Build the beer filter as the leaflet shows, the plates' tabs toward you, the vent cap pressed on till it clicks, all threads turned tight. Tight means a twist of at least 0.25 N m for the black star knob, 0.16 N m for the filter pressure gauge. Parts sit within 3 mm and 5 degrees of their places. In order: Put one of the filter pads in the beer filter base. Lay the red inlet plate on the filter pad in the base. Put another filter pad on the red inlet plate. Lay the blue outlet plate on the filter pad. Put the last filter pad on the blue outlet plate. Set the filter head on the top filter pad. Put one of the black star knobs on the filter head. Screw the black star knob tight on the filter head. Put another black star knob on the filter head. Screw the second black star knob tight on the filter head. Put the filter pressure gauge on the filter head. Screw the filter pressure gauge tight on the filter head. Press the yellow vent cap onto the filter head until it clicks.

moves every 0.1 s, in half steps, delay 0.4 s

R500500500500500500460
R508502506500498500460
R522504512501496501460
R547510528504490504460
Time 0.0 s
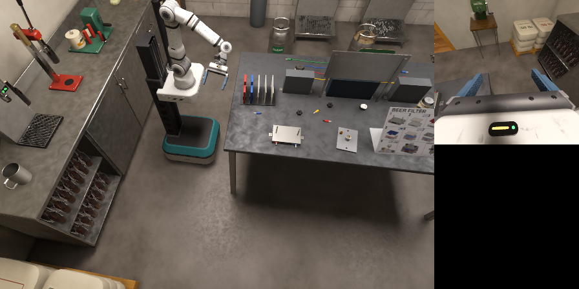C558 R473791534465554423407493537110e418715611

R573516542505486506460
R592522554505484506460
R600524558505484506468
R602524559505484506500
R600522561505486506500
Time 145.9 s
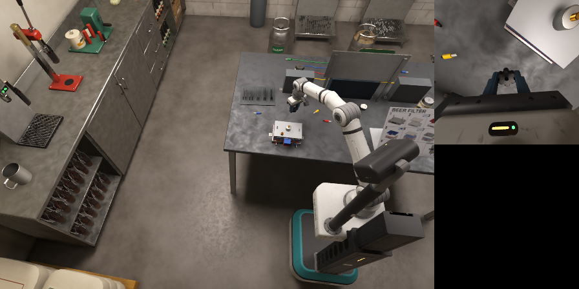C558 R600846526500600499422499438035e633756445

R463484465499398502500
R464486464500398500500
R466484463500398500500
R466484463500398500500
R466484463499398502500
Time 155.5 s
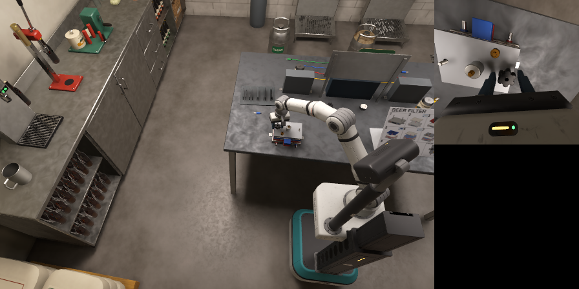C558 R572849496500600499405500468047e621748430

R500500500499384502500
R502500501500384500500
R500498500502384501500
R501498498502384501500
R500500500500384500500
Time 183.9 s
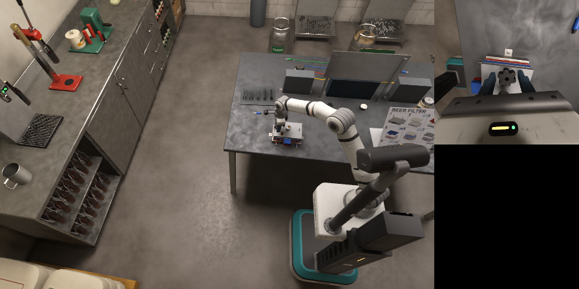C558 R572850496499600499497501600049e621748431

hold
hold
R500486500
R500470500500500500511
R502444502500498500500
R512430505500494498500
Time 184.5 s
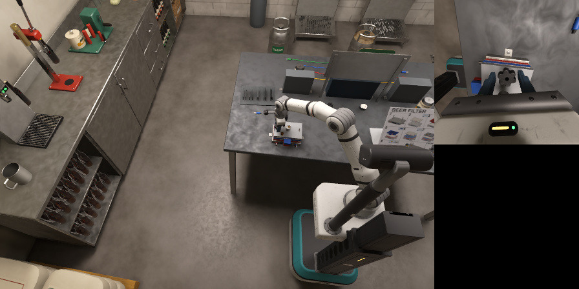C558 R572850496499600499497501600049e621748431

R542440520500480500500
R575468535500466500500
R595488546498456500500
R599498547498454498500
R596502545498454498500
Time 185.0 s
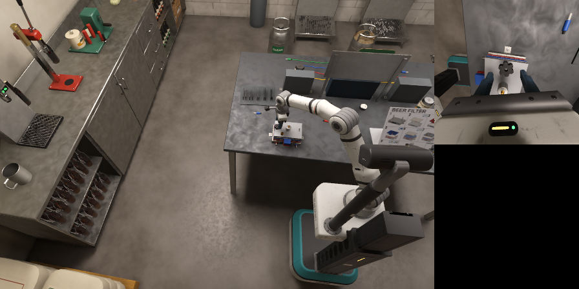C558 R575837498500600500491500600060e625744428

R598504545498454500500
R598508545498452500500
R599510547498452500500
R599512547498452500500
R599514547500454500500
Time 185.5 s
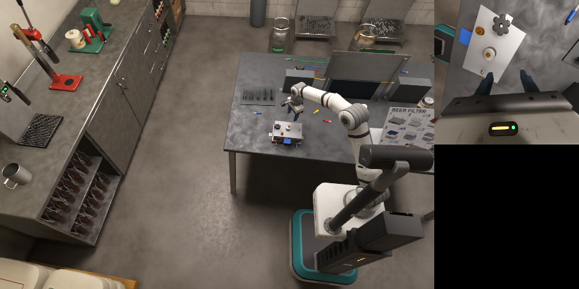C558 R600836509500600498454502589060e636743433

R598518545500454500500
R596518545500452502500
R596522545500452502500
R599524547500452502500
R598526545502452500500
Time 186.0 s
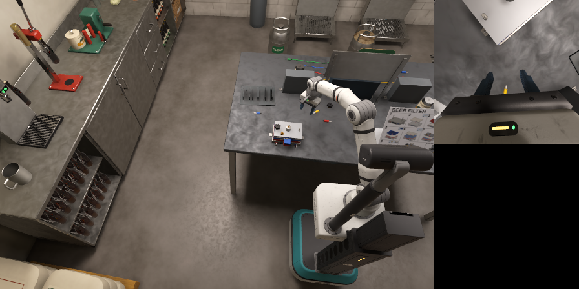C558 R624840521500600497422502563060e646746440

R597528547502452500500
R594530546502452502500
R595532546502452502500
R592534544504452500500
R588534540504456500500
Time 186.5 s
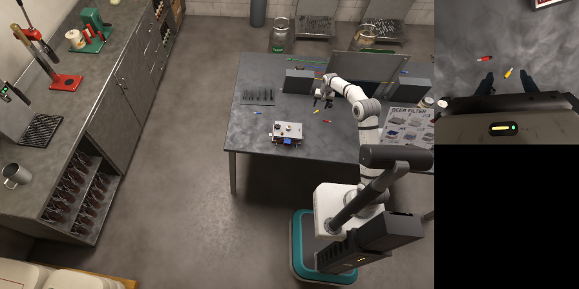C558 R649846533500600497403501525060e657753449

R571532534502464500500
R554526525502472500500
R531518515502482500500
R517510509502490500500
R506504503
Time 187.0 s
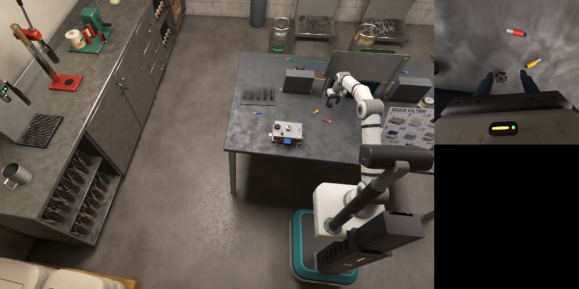C558 R671854543500600499401499487060e668764457

hold
hold
hold
hold
hold
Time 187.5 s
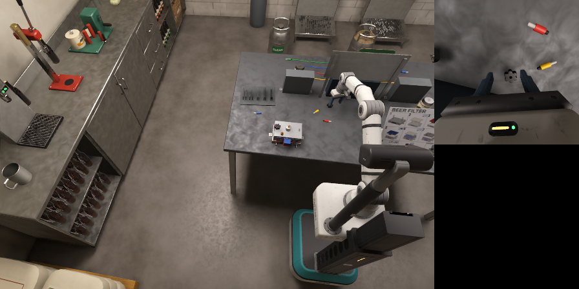C558 R676857546500600500402500478060e670767459

hold
R498498500
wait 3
R495508507500498500500
R489516517500496500500
R482530528500494500500
R481538532500494500500
R486540521
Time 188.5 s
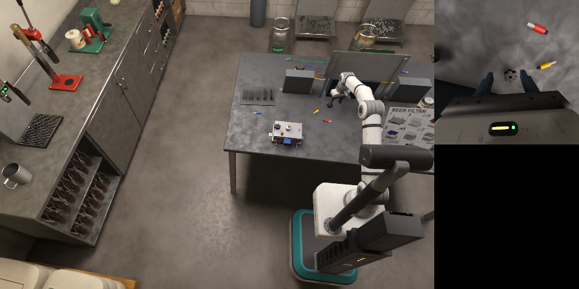C558 R675857546500600500403500478060e670768459

R495536509
R500528500
R500522500
R500514500
R500508500
